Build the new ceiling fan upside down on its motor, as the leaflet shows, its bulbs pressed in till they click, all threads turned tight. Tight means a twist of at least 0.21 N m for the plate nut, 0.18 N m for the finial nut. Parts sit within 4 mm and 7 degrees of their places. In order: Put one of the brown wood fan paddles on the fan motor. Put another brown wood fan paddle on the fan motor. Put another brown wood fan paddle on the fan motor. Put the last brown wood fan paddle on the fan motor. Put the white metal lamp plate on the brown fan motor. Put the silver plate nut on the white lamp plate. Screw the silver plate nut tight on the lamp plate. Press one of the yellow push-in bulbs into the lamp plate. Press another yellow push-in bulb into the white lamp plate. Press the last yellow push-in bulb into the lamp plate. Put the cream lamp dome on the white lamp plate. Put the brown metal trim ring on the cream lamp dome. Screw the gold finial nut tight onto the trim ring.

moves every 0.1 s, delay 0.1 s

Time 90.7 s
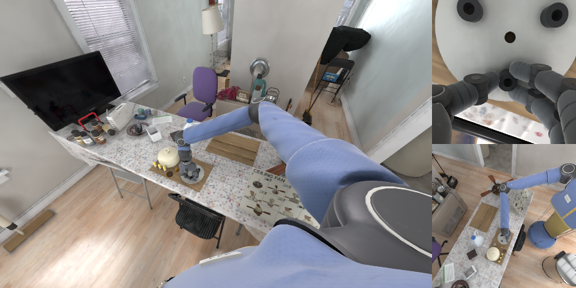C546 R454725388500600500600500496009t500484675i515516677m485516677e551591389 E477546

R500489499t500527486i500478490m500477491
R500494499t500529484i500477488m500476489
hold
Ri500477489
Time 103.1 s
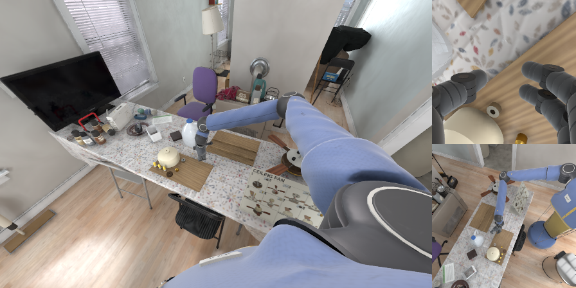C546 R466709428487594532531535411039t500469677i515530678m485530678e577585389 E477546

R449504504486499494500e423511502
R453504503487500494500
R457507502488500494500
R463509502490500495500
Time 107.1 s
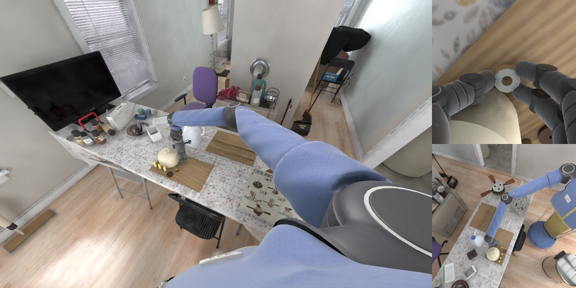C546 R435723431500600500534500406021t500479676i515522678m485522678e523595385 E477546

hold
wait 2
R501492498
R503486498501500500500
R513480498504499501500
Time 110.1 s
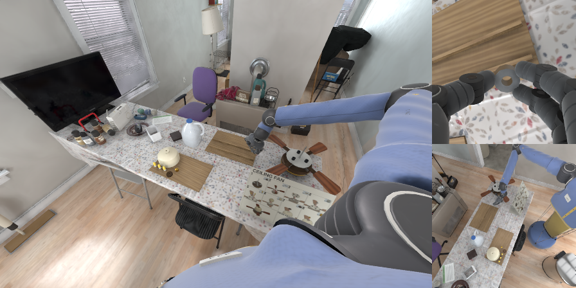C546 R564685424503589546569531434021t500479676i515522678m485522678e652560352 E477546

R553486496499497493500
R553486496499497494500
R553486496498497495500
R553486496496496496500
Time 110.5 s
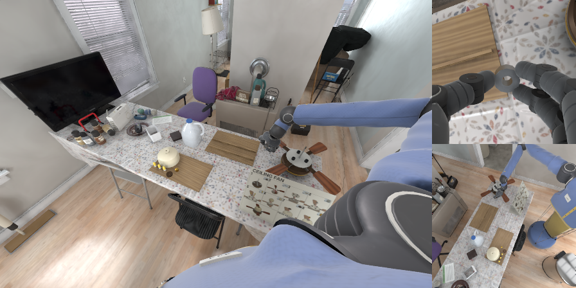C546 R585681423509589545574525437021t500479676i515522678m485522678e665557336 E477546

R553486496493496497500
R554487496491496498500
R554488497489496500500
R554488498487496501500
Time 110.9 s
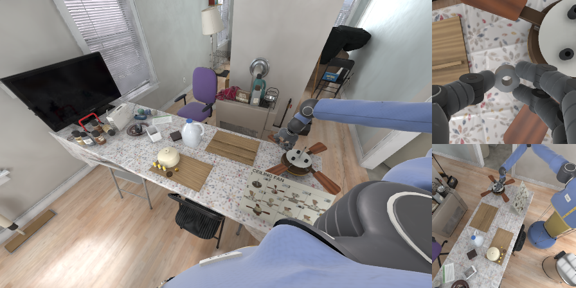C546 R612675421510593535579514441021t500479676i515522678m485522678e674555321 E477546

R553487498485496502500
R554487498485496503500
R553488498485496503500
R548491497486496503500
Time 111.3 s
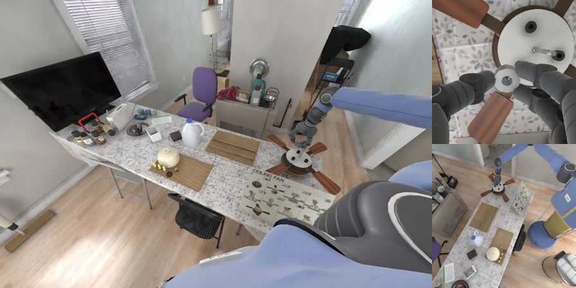C546 R636671420504599515583505444021t500479676i515522678m485522678e677554314 E477546

R540495498488496503500
R524503498493498501500
R509508499
R500506499499500499500
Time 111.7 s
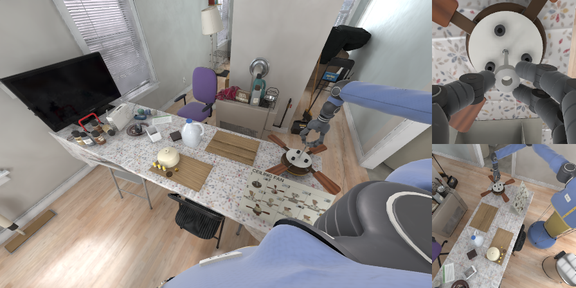C546 R650671419499600500585501447021t500479676i515522678m485522678e676554317 E477546

R499501498
R499499499500500499500
hold
hold
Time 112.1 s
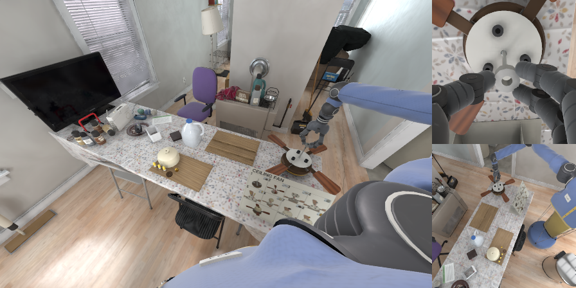C546 R650673420500600500585500447021t500479676i515522678m485522678e675555319 E477546

hold
R498498498
hold
R498498499
hold
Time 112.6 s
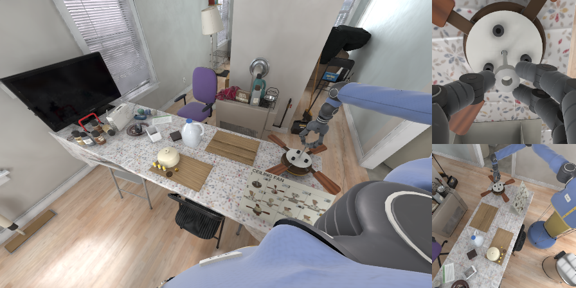C546 R650673419500600500585500447021t500479676i515522678m485522678e675555319 E477546

hold
hold
R499500498
R499504498
R499506498
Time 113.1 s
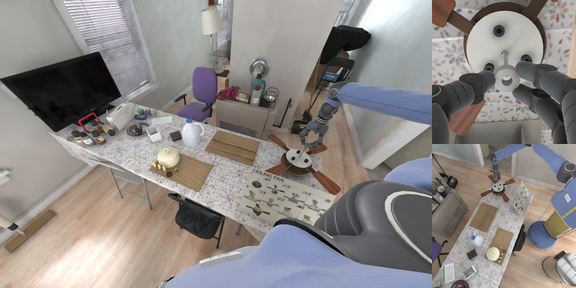C546 R650673420500600500585500447021t500479676i515522678m485522678e675555319 E477546

R500508498
R500516499
R499524499
R499532498
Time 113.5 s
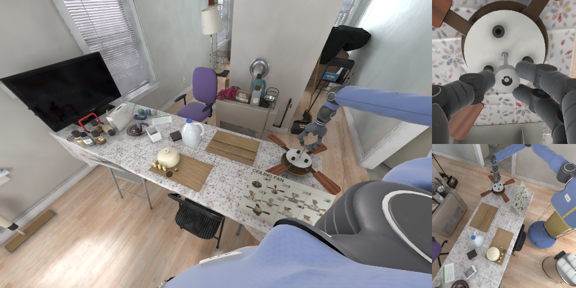C546 R650679420500600499585500447021t500479676i515522678m485522678e674555321 E477546

R500537498
R500536498
R499531498
R499522498
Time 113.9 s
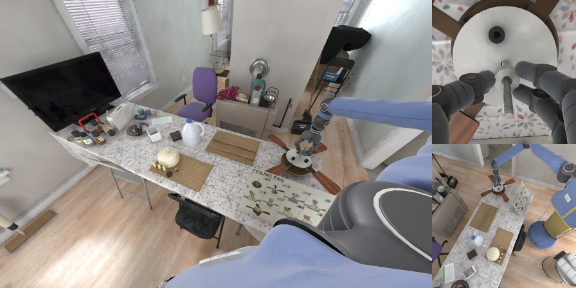C546 R650695420500600499585499447021t500479676i515522678m485522678e671558326 E477546

R499515497
R500509498501500500500
R500507499
hold
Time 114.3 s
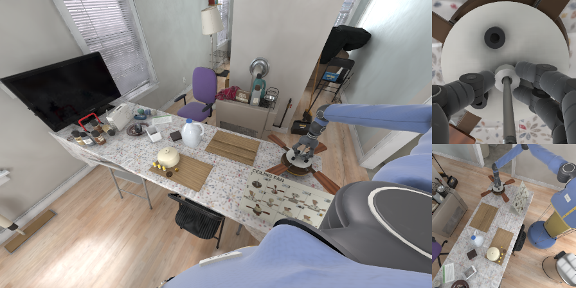C546 R650703419500600500585500448021t500479676i515522678m485522678e670560328 E477546

Ri500490497m500489496
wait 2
Rt500507498i500495499m500495499
R499498499500499500500t500501500i500499500m500500501
R499494499t500499500i500501500m500501500
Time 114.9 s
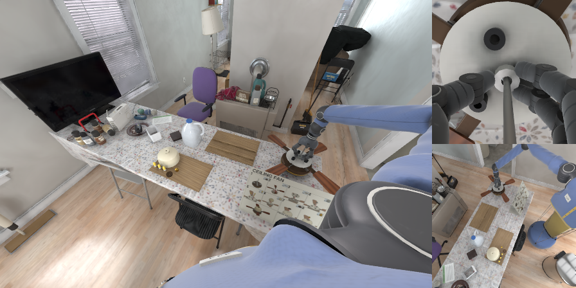C546 R650704420500600500585500448021t500478676i515522678m485521678e670560328 E477546

R499490499500499500500t500498500i500502500m500502500
R499489499
R499492498500498500500
R499495498500492500500t500499500
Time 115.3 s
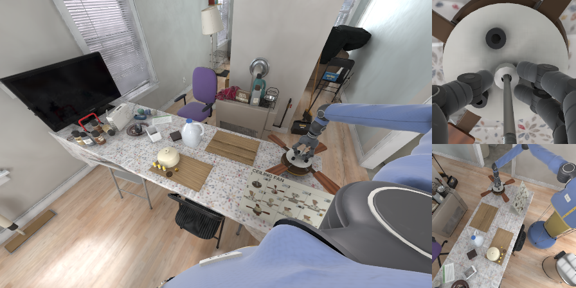C546 R650701420500600500586500449025t500476677i515524678m485523678e670560327 E477546

R499497499500484500500t500498500
R499498498500472500500
R499499498500464500500m500501500
R500498498500468501500
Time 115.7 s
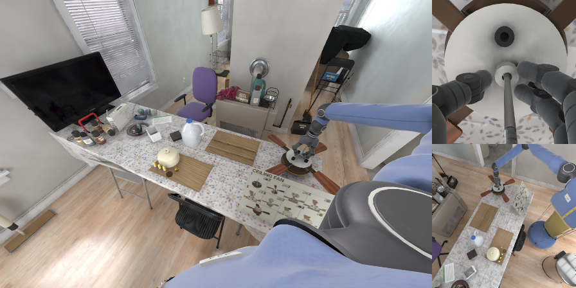C546 R650701420500600500596500472027t500474677i515524678m485524678e670559327 E477546

R500498498500478501500t500505500i500496500m500496500
R499499498501488500500i500495500m500495500
R499501499501495500500t500506500i500495500m500495500
R499502499t500503499i500498499m500498499
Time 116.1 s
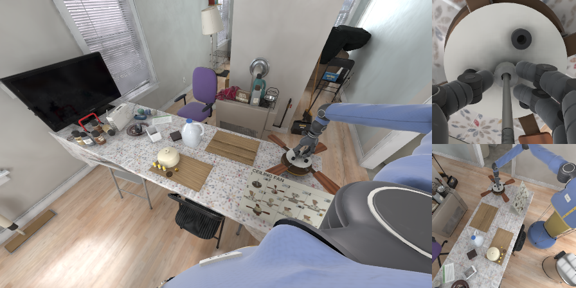C546 R650701419500600500600500508022t500477677i515521678m485521678e670559327 E477546

R499502499t500509497i500494498m500493498
R499502499500501500500t500505498i500496499m500496499
R499503499500502500500
R499504499500509500500t500503499i500498500m500496499
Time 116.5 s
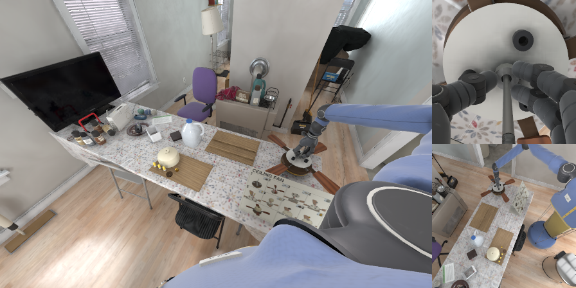C546 R650702420500600500600500508015t500481676i515518677m485519678e670560328 E477546

R500504499500517500500e496501508
R500504499500529500500
R500504499500540500500
R500504499500546500500
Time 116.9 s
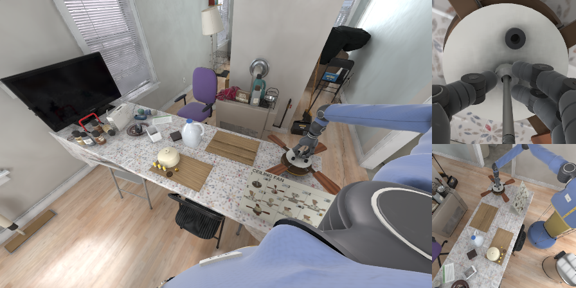C546 R650702420500600500600500490016t500481676i515518677m485520677e670560329 E477546

R500504499500548500500
R499504499500548499500
R499504499500548499500
R499504499500548500500
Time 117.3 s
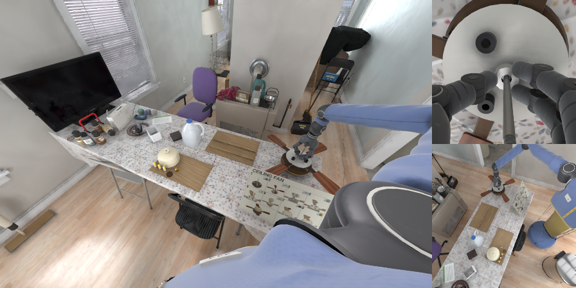C546 R650702421500600500565500424016t500481676i515518677m485520677e670560329 E477546

R500504498500549500500
R499504498500549500500
R499504498500548500500e497501506
R499503498500548500500
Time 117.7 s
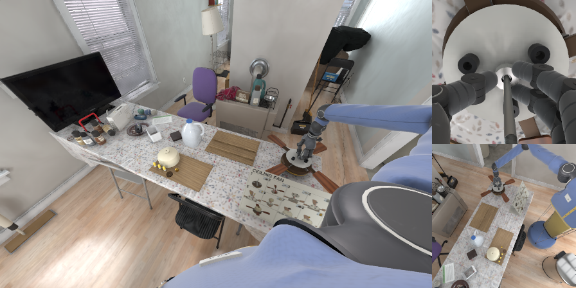C546 R651702421500600500497500400016t500481676i515518677m485520677e670561328 E477546

R499503498500548500500
R499504498500548499500
R499504498500548499500
R498503498500548500500
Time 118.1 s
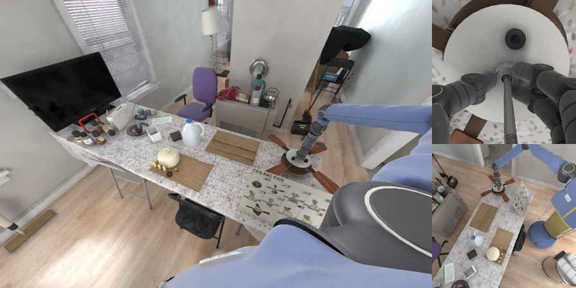C546 R651702420500600500432500426016t500481676i515518677m485520677e670560328 E477546

R498504498500548500500
R498504498500548500500
R498503498500548500500
R498503499500549499500
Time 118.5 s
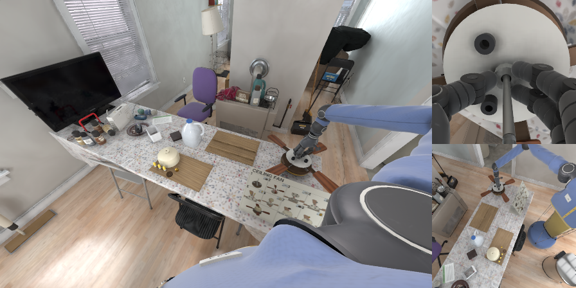C546 R651702420500600500401500489016t500480676i515518677m485519677e670561328 E477546

R498504499500548499500
R498504499500548500500
R499504498500548500500e498501503
R499504499500548500500e497500505
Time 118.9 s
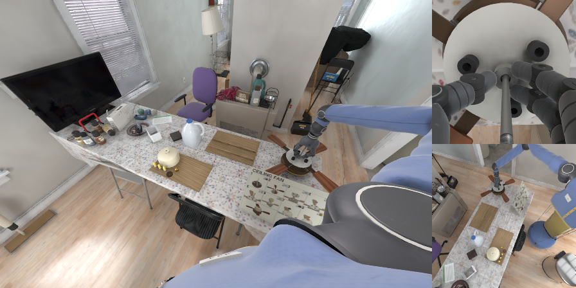C546 R651702420500600500418500558016t500480676i515517677m485518677e671561328 E477546

R498503499500548499500
R498504499500548499500
R499504499500549500500
R499503498501549500500
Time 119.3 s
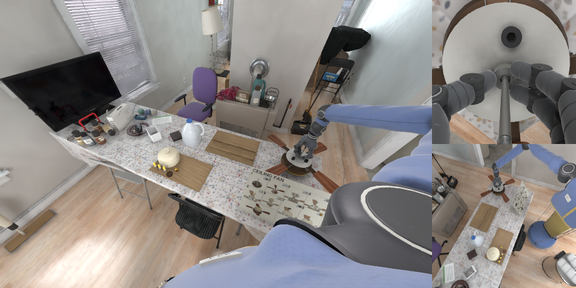C546 R651702419500600499476501597016t500479676i515517677m485518677e670561328 E477546

R498504499501548499500
R498504499500548500500
R498503499500547500500
R499504499500539500500
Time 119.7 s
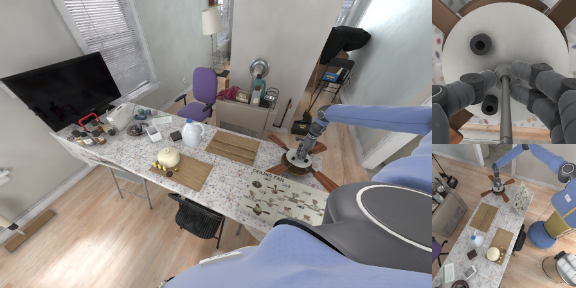C546 R650702420500600500546500589016t500480676i515517677m485519677e671561327 E477546

R499504499500528500500
R499503498500516500500
R499503498500507500500
hold
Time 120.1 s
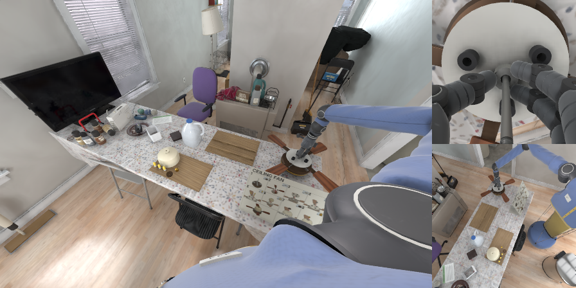C546 R650702420500600500579500561016t500480676i515517677m485519677e671562327 E477546

hold
R499500498500500500500t500504499m500498500
R499497498500499500500t500501500m500499500
R499495498t500499500i500501500m500501500
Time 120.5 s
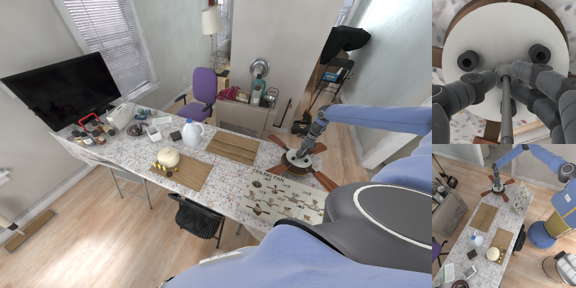C546 R650702419500600500580500560015t500480676i515517677m485519677e671561327 E477546

R499495498500498500500t500497500i500502500m500502500
R499496498500492500500
R499497498500484500500i500503500
R500498498500471500500t500498500i500503500m500501500
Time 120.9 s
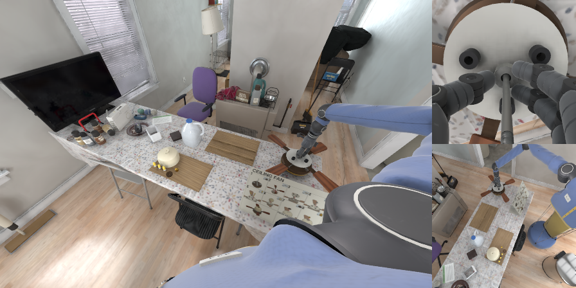C546 R650701419500600500576500565019t500478676i515519677m485521678e671561326 E477546

R500498498500461500500m500501500
R501498498500456500500
R501499498500454501500e498499504
R500499499500453501500i500501500
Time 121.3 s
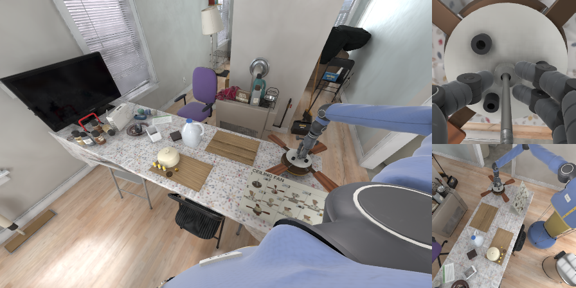C546 R650701419500600500532500595023t500476676i515521677m485522678e671561326 E477546

R500497500500451500500
R501498498500452500500
R500498499500453500500
R500499499500454500500
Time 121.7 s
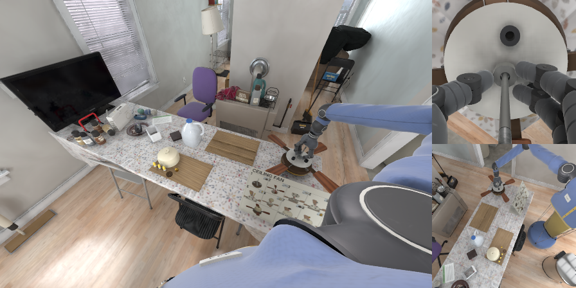C546 R651701419500600500461500592024t500476676i515522678m485522678e671560326 E477546

R500499499500453501500
R500498499500453501500
R500498500501453500500
R500498500501453500500
